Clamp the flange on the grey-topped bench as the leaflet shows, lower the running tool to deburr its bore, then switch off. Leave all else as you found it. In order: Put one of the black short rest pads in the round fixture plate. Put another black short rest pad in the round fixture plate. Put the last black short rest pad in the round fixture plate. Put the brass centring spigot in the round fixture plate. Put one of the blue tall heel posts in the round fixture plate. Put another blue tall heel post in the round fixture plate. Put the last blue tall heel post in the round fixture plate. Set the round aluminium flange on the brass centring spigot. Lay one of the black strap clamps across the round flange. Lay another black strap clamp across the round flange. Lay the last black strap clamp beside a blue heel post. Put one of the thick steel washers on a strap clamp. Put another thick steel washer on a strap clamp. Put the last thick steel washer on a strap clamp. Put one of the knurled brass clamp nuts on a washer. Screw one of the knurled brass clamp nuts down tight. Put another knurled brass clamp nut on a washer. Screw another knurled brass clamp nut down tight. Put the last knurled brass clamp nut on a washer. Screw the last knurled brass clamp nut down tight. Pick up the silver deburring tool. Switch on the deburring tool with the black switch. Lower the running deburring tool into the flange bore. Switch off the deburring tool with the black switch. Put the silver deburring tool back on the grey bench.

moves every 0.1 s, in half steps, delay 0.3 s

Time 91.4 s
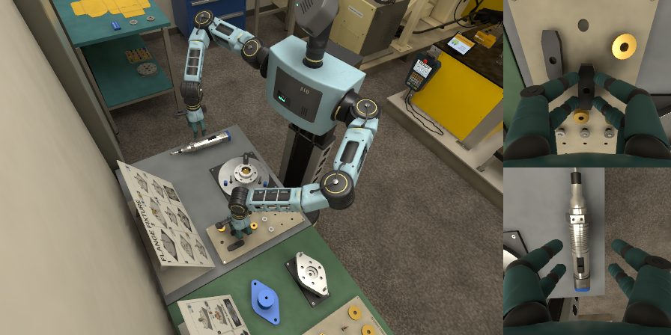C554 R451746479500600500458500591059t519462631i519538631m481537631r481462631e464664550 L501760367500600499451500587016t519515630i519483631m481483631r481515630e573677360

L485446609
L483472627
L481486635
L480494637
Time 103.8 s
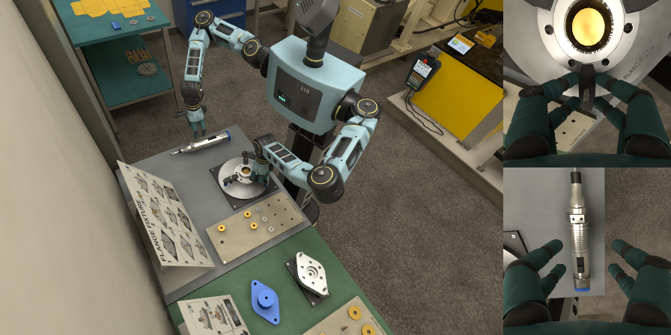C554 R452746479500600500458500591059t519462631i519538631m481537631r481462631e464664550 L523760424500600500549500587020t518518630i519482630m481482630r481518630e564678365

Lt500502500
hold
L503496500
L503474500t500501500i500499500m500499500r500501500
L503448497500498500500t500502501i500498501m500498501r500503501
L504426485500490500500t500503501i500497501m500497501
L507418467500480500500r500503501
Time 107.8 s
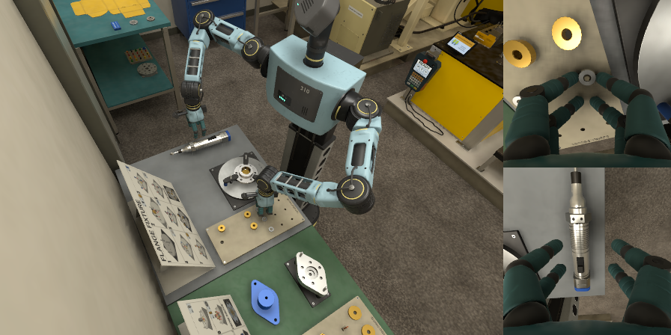C554 R452746479500600500458500591059t519462631i519538631m481537631r481462631e464664550 L526768392500600500487500599020t518518631i519482631m481489631r481510631e584679357

Lt500475487i500536478m500531477r500469477
L503496500t500477489i500534480m500529479r500471479
L503484500500502500500
L503466500500506500500t500479490i500534479m500528480
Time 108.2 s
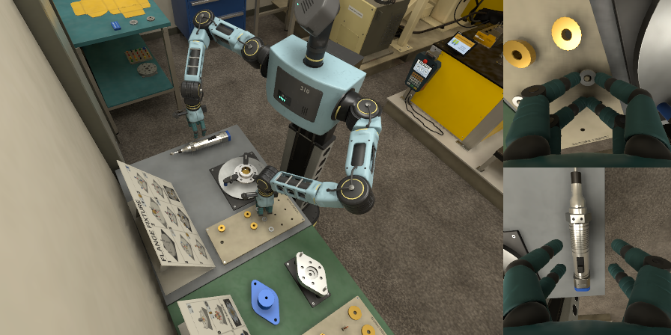C554 R452746479500600500458500591059t519462631i519538631m481537631r481462631e464664550 L526768392500600500487500599013t518515629i519486630m481495629r481505629e584679357

L500442500500516500500
L497420503500528500500
L486404514500538500500
L471400528500544500500
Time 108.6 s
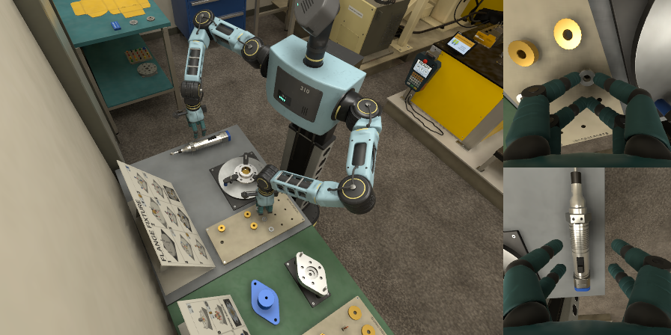C554 R452746479500600500458500591059t519462631i519538631m481537631r481462631e464664550 L526764392500600500490500599013t518514629i519485630m481495629r481505629e585677356

L452416549500548500500
L435442566501550498500
L424468580501550498500
L417484587500550500500
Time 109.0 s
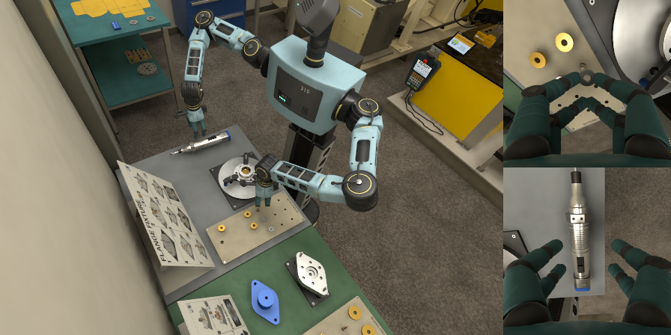C554 R452746479500600500458500591059t519462631i519538631m481537631r481462631e464664550 L522750395499600500511500599013t518514629i519485630m481495629r481505629e583670356

L413494592500550500500
L415500590500550500500
L421510585502546501500
L432520573500542503500
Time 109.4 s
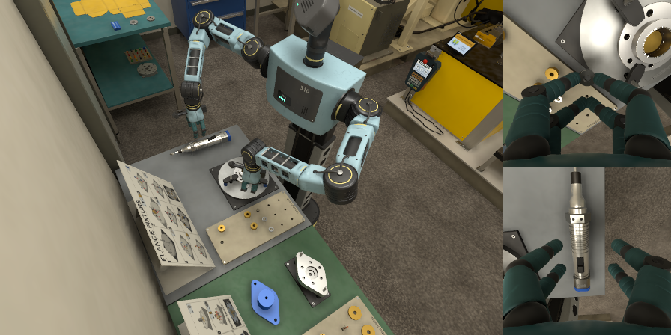C554 R451746479500600500458500591059t519462631i519538631m481537631r481462631e464664550 L509746407501600500537500593013t518514629i519485630m481495629r481505629e567670362

L451534553500532503500
L472542531500522503500
L489534514500514503500
hold
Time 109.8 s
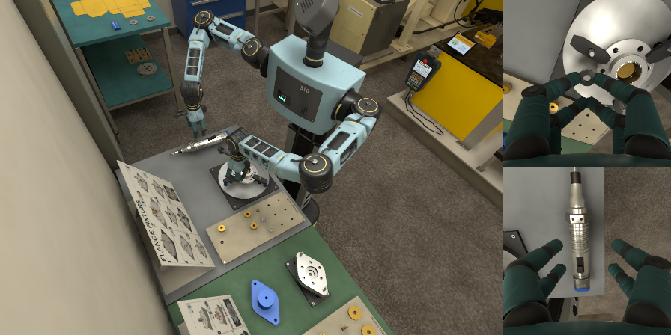C554 R451746479500600500458500591059t519462631i519538631m481537631r481462631e464664550 L498748419501600500557500582013t518514629i519485630m481495629r481505629e554673372

L502508501
hold
hold
hold
